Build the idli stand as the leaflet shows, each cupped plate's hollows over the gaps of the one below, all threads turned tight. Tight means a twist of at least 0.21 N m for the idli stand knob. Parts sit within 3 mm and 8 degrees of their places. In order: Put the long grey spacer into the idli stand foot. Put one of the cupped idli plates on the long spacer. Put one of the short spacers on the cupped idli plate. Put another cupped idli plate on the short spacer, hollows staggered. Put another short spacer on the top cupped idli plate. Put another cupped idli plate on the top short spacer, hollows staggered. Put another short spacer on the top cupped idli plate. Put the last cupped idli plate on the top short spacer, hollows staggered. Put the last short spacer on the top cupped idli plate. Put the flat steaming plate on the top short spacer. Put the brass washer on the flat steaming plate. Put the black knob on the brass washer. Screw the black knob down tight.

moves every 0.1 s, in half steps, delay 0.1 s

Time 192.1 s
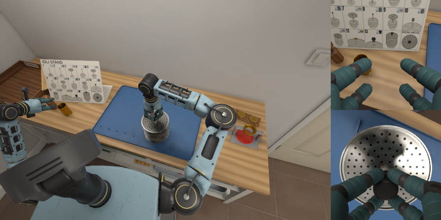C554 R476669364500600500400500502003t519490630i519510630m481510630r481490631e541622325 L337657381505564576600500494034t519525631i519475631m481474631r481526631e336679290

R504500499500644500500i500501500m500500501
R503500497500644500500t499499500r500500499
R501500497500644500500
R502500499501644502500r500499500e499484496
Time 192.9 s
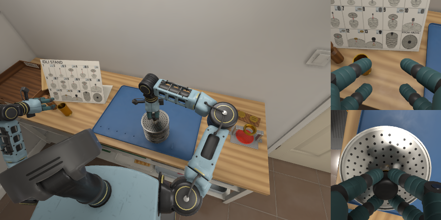C554 R476669364500600500521500598004t519490630i519510630m481511631r481490630e541617323 L337657381505564576600500494034t519525631i519475631m481474631r481526631e336679290

R501500497500644500500
R501500497500644500500e496482495
R501500497500644500500r500501500
R501500497500644500500
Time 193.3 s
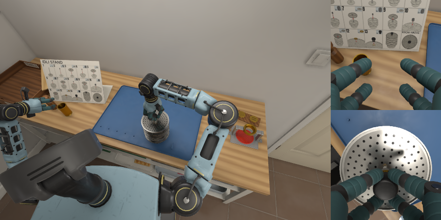C554 R476669364500600500586500551004t519490630i519510630m481511631r481490631e541614322 L337657381505564576600500494034t519525631i519475631m481474631r481526631e336680290

R501500497500636500500e496482495
R504500499500618500500
R504500499500590500500
R501500497500554500500
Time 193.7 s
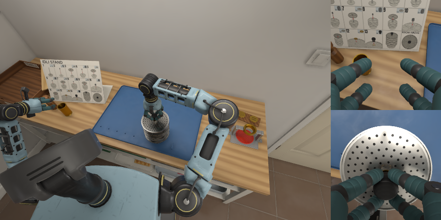C554 R476669364500600500599500483004t519490630i519510630m481511631r481490631e540612321 L337657381505564576600500494034t519525631i519475631m481474631r481526631e336679290

hold
hold
hold
hold
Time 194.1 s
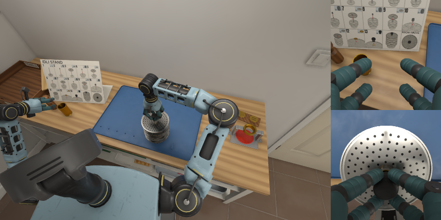C554 R476669364500600500596500473004t519490630i519510630m481511631r481490631e540611321 L337657381505564576600500494034t519525631i519475631m481474631r481526631e336679290

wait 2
Rt500499500i500501500m500501500r500499500
Rt500497500i500503500m500503500r500497500
Rt500494500i500506500m500506500r500494500
Rt500491500i500509500m500509500r500490500
Rt500492501i500510501r500489501
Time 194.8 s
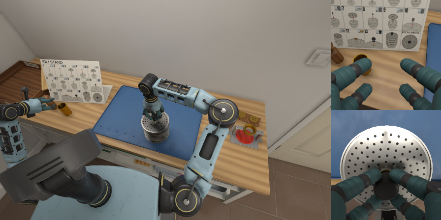C554 R476669364500600500596500473015t519484630i519515630m481516631r481485631e540611321 L337657381505565576600500494034t519525631i519475631m481474631r481526631e336679290

Rt500496501i500506501m500504501r500494501
Ri500502501r500498501
Rr500501500
R504500499502498499500i500499500m500499500
R504500499502476499500
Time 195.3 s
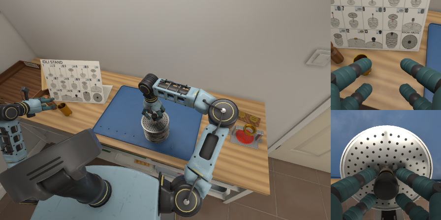C554 R476669364500600500596500473024t519480631i519520631m481520631r481480631e540611321 L337657381505564576600500494034t519525631i519475631m481474631r481526631e336679290

R503500497500446500500
R501498497500410500500e501510504
R501498497501384502500
R501500497501366502500
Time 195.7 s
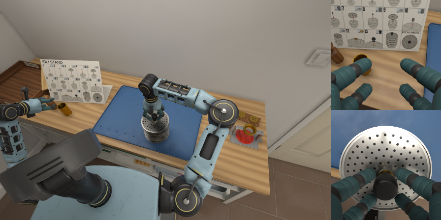C554 R476669364500600500600500506024t519480631i519520631m481520631r481480631e540612322 L337657381505565576600500494034t519525631i519475631m481474631r481526631e336679290

R503500497500360500500e502518506
R501500497500356500500
R502498499500356500500
R502498499500356500500e500516506
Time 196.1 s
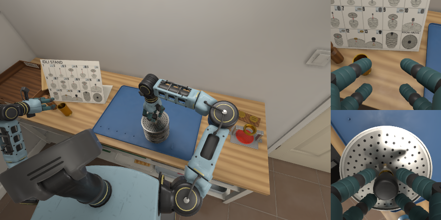C554 R476669364500600500565500576024t519480631i519520631m481520631r481480631e541615323 L337657381505565576600500494034t519525631i519475631m481474631r481526631e336680290

R504500499500356500500
R503500497500356500500
R503500497500356500500e500512504
R501500497500356500500
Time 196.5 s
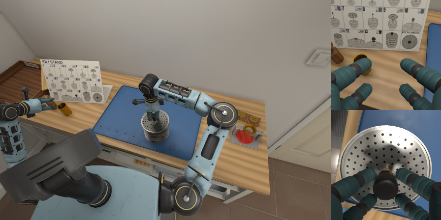C554 R476669364500600500477500597024t519480631i519520631m481520631r481480631e542619324 L337657381505564576600500494034t519525631i519475631m481474631r481526631e336679290

R501500497500356500500
R501500497500356500500
R502498499500358500500e500514504
R502498499500358500500
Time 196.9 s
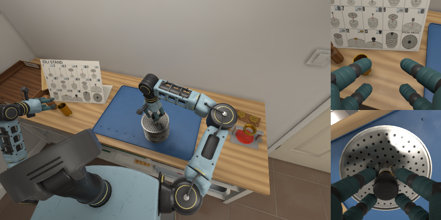C554 R476669364500600500413500549024t519480631i519520631m481520631r481480631e542622324 L337657381505565576600500494034t519525631i519475631m481474631r481526631e336679290

R501498497500356500500
R503500497500356500500e501510502
R503500497500356500500
R501500497500356500500
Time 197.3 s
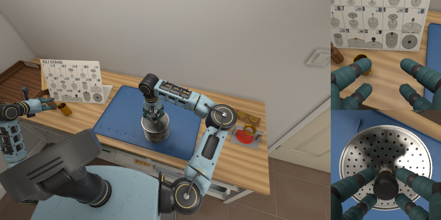C554 R476669364500600500402500479024t519480631i519520631m481520631r481480631e542623325 L337657381505564576600500494034t519525631i519475631m481474631r481526631e336679290

R501500497500356500500
R501500497500356500500e499508503
R502498499503356501500
R503498497502356499500
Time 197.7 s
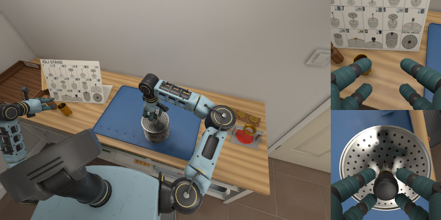C554 R476669364500600500449500414024t519480631i519520631m481520631r481480631e542625325 L337657381505565576600500494034t519525631i519475631m481474631r481526631e336679290

R503500497500356500500
R503500497500356500500e499510503
R502500499500358500500
R502498499500372500500
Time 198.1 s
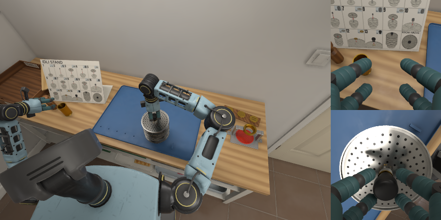C554 R476669364500600500529500404024t519480631i519520631m481520631r481480631e542627326 L337657381505564576600500494034t519525631i519475631m481474631r481526631e336679290

R501498497500394500500
R501500497500430500500
hold
R503500497501486502500
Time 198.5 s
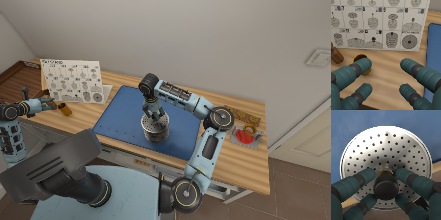C554 R476669364500600500576500435024t519480631i519520631m481520631r481480631e541628326 L337657381505565576600500494034t519525631i519475631m481474631r481526631e336679290

hold
hold
hold
Rt500505500i500495500m500494500r500505500
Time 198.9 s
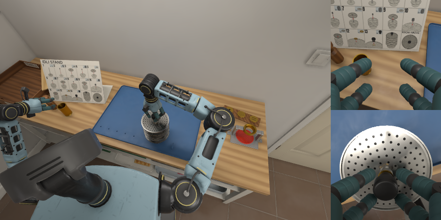C554 R476669364500600500578500437024t519480631i519520631m481520631r481480631e542629326 L337657381505564576600500494034t519525631i519475631m481474631r481526631e336679290

hold
Rt500505500i500495500m500494500r500505500
Rm500498500
Rt500506498i500491497m500491497r500509497
